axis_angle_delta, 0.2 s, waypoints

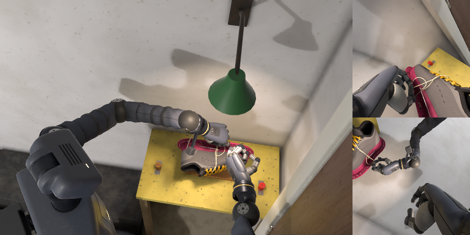R 596 -104 491, 93 34 -12, -35 94 0, 7, tips 17 31 106, 18 63 108, 7 44 74, -10 40 66, -21 39 60. L 622 67 245, 21 14 -97, -77 64 -7, 0, tips 18 -40 106, 20 -51 107, 6 -44 66, -10 -42 58, -22 -40 52. Base. Camera 119 -448 1487, 28 47 -83, 87 -50 1

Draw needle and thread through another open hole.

right position: 0.0 -0.1 0.0; gripper: 0.7; thumb: 0.0 0.0 0.0; index: -0.1 0.0 0.0; middle: 0.0 0.0 0.0; ring: 0.0 0.0 0.0; little: 0.0 0.0 0.0
left position: -0.4 0.2 0.4; rotation: 0.61 0.79 -0.01 5.3; gripper: 0.5; thumb: 0.0 0.8 0.0; index: -0.2 -1.0 0.1; middle: 0.0 0.0 0.6; ring: 0.0 0.2 0.8; little: 0.0 0.1 0.4
base: 0.0 0.0 0.0
